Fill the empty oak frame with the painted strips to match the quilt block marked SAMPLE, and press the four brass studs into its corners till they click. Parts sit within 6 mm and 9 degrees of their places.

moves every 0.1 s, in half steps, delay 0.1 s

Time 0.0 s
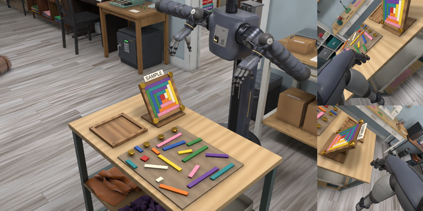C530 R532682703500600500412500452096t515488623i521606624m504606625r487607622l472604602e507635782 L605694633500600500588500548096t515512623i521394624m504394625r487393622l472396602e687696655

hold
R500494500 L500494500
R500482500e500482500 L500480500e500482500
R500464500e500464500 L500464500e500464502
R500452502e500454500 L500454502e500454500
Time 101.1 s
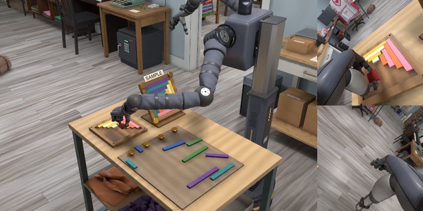C530 R531664744500600500424500566096t515488623i521606624m504606625r487607622l472604602e595618795 L452732598492599508568511427015t515475624i515434625m507456566r490459560l479460554e549689583

L473544547504504504500
L490548516
L500528502502502502500
hold
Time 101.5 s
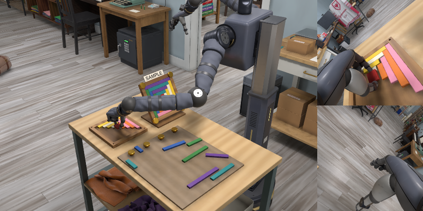C530 R530664744500600500424500565096t515488623i521606624m504606625r487607622l472604602e595618795 L446740607491599511566514426015t515475624i515434625m507456566r490459560l479460554e543692588

L500500500
hold
hold
L502504502t500498500i501502500
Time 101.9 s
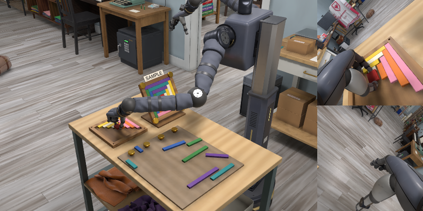C530 R531664744500600500424500565096t515488623i521606624m504606625r487607622l472604602e595618795 L446740607490599511565515425015t515475624i515434625m507456566r490459560l479460554e542692589

L502510502t500499500i500501500
Lt500501500i500499500
L500504500t500503500i500497500
L502500500t500504500i500496500
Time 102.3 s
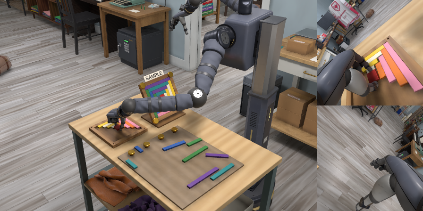C530 R531664744500600500424500566096t515488623i521606624m504606625r487607622l472604602e595618795 L446742608490599511565515425018t515477624i515432625m507456566r490459560l479460554e542693589

L502500500t500505500i500493500m500500502r500500501l500500501
L496500506i500494500m500500504r500501503l500501502
L490502510i500495500m500500506r500501505l501502503
L490500510l501501503
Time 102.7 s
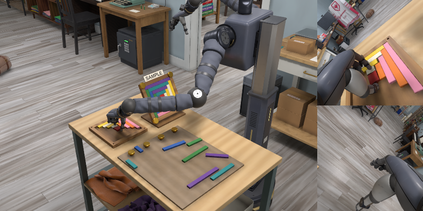C530 R531664744500600500424500566096t515488623i521606624m504606625r487607622l472604602e595618795 L446742608490599511565515425025t515481624i515426625m507456569r490460562l478460556e542693589

L494500506t500501500m500500503
L502498500r500500502l500500502
L506490494m499500501
L508466492
